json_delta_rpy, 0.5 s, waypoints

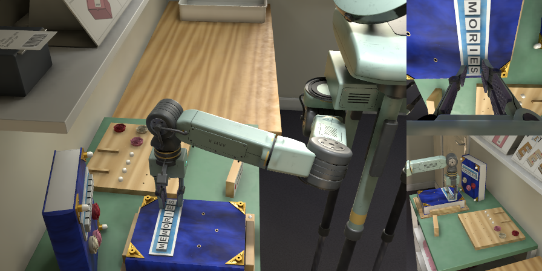R 635 296 99, -1 0 -100, 100 -3 -1, 31. Base. Camera 473 1080 867, 8 -81 -58, -100 -10 -1

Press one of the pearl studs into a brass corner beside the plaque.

{"arm": {"position": {"x": 52.5, "y": -68.0, "z": 33.6}, "rotation": {"roll": 0.1, "pitch": 0.0, "yaw": 0.0}, "grip": 0.22}, "base": {"forward": 0.2, "left": 0.0, "turn_left": 0.0}}
